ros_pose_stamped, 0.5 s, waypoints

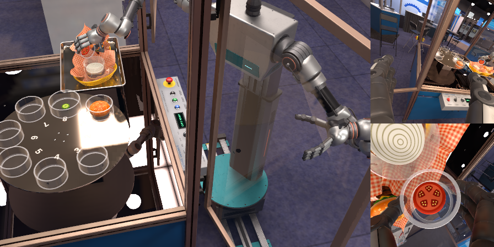R 482 -693 1130, 33 -58 -74, 89 -6 45, 86, tips 0 -55 145, 23 46 147, 0 49 146, -23 47 147. L 416 527 1335, 71 -69 -14, -64 -72 28, 126, tips 0 76 145, 23 -74 147, 0 -74 147, -23 -74 147. Base. Camera 1457 949 2404, -52 -49 -70, -70 71 2
right_pose: {position: {x: 0.4815, y: -0.6927, z: 1.1302}, orientation: {x: 0.727, y: 0.586, z: -0.057, w: 0.353}}
right_gripper: {position: 0.0858}
right_thumb: {thumb_x: 0.0000, thumb_y: -0.0549, thumb_z: 0.1451}
right_index: {index_x: 0.0230, index_y: 0.0463, index_z: 0.1467}
right_middle: {middle_x: 0.0000, middle_y: 0.0486, middle_z: 0.1465}
right_ring: {ring_x: -0.0230, ring_y: 0.0465, ring_z: 0.1467}
left_pose: {position: {x: 0.4157, y: 0.5272, z: 1.3348}, orientation: {x: 0.733, y: -0.181, z: 0.567, w: 0.329}}
left_gripper: {position: 0.1261}
left_thumb: {thumb_x: 0.0000, thumb_y: 0.0758, thumb_z: 0.1449}
left_index: {index_x: 0.0230, index_y: -0.0741, index_z: 0.1465}
left_middle: {middle_x: 0.0000, middle_y: -0.0741, middle_z: 0.1465}
left_ring: {ring_x: -0.0230, ring_y: -0.0741, ring_z: 0.1465}
base: {forward: 0.0000, left: 0.0000, turn_left: 0.000}

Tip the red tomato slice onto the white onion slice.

right_pose: {position: {x: 0.4818, y: -0.6790, z: 1.1255}, orientation: {x: 0.676, y: 0.575, z: -0.129, w: 0.443}}
right_gripper: {position: 0.0708}
right_thumb: {thumb_x: 0.0000, thumb_y: -0.0446, thumb_z: 0.1450}
right_index: {index_x: 0.0230, index_y: 0.0414, index_z: 0.1467}
right_middle: {middle_x: 0.0000, middle_y: 0.0423, middle_z: 0.1464}
right_ring: {ring_x: -0.0230, ring_y: 0.0418, ring_z: 0.1466}
left_pose: {position: {x: 0.4157, y: 0.5274, z: 1.3348}, orientation: {x: 0.733, y: -0.181, z: 0.567, w: 0.329}}
